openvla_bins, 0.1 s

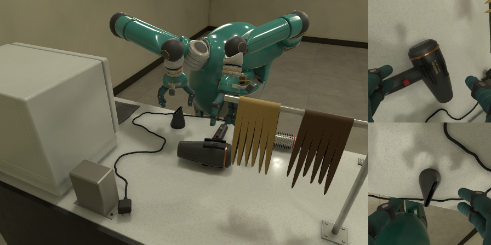R -28 -77 1044, 3 66 75, -100 -4 8, 83, tips 0 -51 146, 12 49 147, -12 49 147. L 127 -5 887, -15 98 14, -61 2 -79, 106, tips 0 62 146, 12 -61 147, -12 -61 147. Camera 632, -1 -84 -55

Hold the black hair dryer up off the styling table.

128 131 130 128 128 128 154 128 131 128 128 124 128 128 124 128 127 131 129 128 128 128 205 128 126 128 128 129 128 128 129 128
